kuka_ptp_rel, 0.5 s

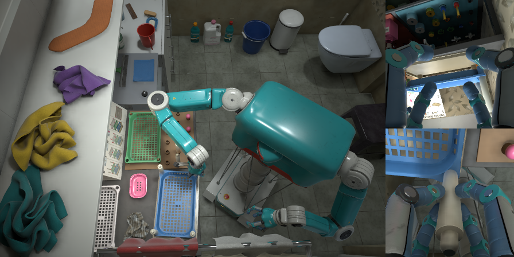R joints 58 68 -57 134 -96 92 83, 331 -253 164, 2 0 -100, -99 12 -2, 19, tips 0 -16 123, 17 0 123, 0 17 123, -16 0 123. L joints 20 28 -35 136 -143 87 131, 354 79 125, 37 -53 -76, 46 82 -34, 50, tips 0 32 123, 32 0 123, 0 -32 123, -32 0 123. Torso joints 524. Base. Camera 601 -95 1316, -35 -24 -91, -59 81 1

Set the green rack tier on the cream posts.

R: GRIP(49.5)
R: SET_thumb({thumb_x 0.0, thumb_y -15.1, thumb_z 0.7})
R: SET_index({index_x 14.3, index_y 0.0, index_z -0.1})
R: SET_middle({middle_x 0.0, middle_y 15.7, middle_z -0.1})
R: SET_ring({ring_x -15.8, ring_y 0.0, ring_z 0.8})
L: GRIP(50.5)
